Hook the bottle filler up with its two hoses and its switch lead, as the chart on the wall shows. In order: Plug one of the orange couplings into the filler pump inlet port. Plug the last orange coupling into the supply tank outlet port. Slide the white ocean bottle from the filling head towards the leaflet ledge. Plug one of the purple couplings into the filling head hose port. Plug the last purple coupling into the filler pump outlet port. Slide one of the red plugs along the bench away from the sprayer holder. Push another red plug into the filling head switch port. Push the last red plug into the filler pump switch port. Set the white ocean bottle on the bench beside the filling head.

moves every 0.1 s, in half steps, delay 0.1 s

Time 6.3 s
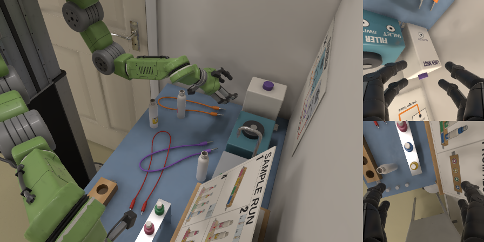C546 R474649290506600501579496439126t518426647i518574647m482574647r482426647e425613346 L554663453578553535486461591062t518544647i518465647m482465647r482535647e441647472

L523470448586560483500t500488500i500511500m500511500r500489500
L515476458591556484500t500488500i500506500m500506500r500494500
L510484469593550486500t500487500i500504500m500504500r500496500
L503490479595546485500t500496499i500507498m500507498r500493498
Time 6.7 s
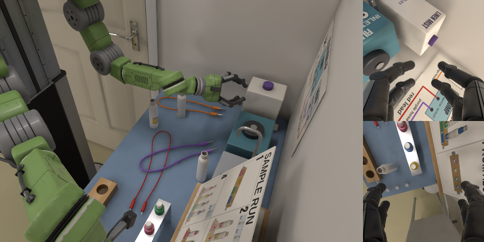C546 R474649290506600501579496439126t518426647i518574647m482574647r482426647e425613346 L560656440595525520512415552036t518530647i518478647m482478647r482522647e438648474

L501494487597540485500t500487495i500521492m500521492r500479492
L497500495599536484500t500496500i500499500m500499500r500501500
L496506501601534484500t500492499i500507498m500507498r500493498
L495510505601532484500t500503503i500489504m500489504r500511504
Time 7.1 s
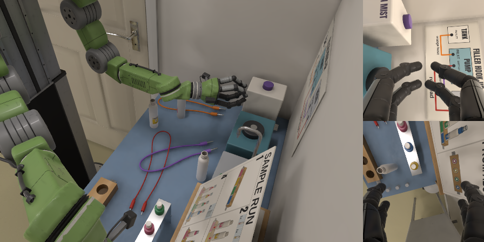C546 R474649290506600501579496439126t518426647i518574647m482574647r482426647e425613346 L561655436600507502508402482011t518518644i518491643m482491643r482509643e434648477

L495514503599532482500t500502501
L496514501596536481500
L499512494594542479500
L501510487589550478500
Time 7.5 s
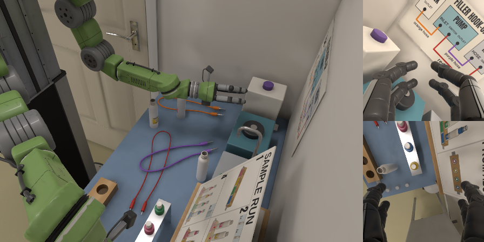C546 R474649290506600501579496439126t518426647i518574647m482574647r482426647e425613346 L560657435598500480485439423023t518520647i518481647m482481647r482519647e429647479

L504502483583558478500
L507494484577566477500
L503492493575570479500
L497498507575572479500
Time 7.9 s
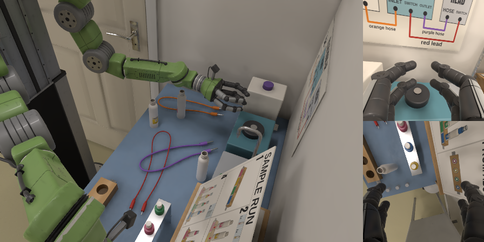C546 R474649290506600501579496439126t518426647i518574647m482574647r482426647e425613346 L561659431584507446446497416024t518520647i518480647m482480647r482520647e432648477

L491512525578568481500
L486526538582564480500
L481542545583562478500
L480552549583562476500
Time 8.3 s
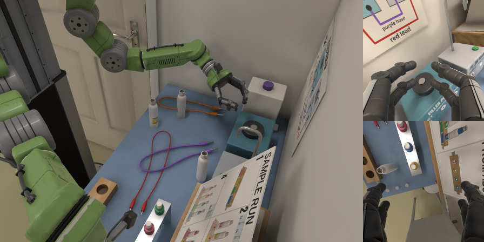C546 R474649290506600501579496439126t518426647i518574647m482574647r482426647e425613346 L558663434554535424419544462024t518520647i518480647m482480647r482520647e447647478

L477558554581564476500
L476562557579568476500
L474562559575572477500
L473560561572576482500
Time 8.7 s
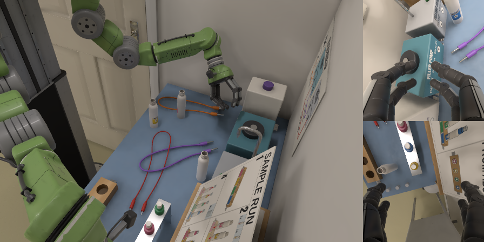C546 R474648290506600501579496439126t518426647i518574647m482574647r482426647e425613346 L553676445531569435428562531024t518520647i518480647m482480647r482520647e457644479

L473558565568580485500
L474554567565582490500
L477550562558582495500
L480546558551578499500
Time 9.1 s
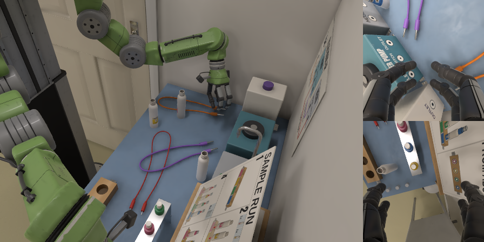C546 R474648290506600501579496439126t518426647i518574647m482574647r482426647e425613346 L547690460512592463469539587024t518520647i518480647m482480647r482520647e463643479

L484542549542568503500
L486540540536558504500
L488538529528546504500
L491538523519532504500
